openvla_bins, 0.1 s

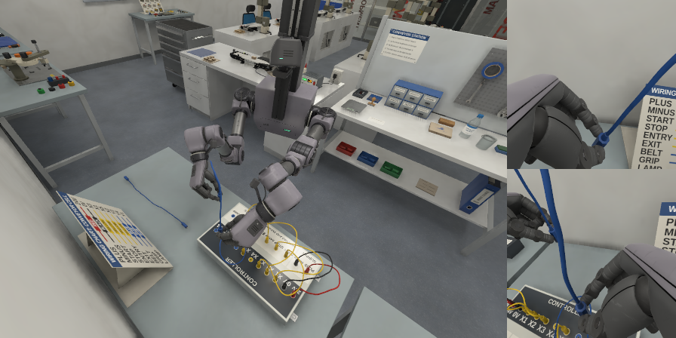R -130 96 812, 61 72 33, -50 68 -53, 2, tips 13 33 124, 21 57 126, 5 44 67, -12 41 59, -27 39 54. L -93 190 680, -69 31 65, 37 -62 69, 2, tips 13 -33 124, 21 -56 125, 5 -44 67, -12 -42 59, -27 -39 54. Base. Camera 936, 6 -73 -68

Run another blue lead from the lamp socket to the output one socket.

129 132 136 128 125 126 0 128 128 128 128 128 128 128 128 127 128 128 128 128 128 128 129 133 137 129 131 130 0 128 127 127 128 128 128 128 128 127 128 128 128 128 128 128 128 128 128
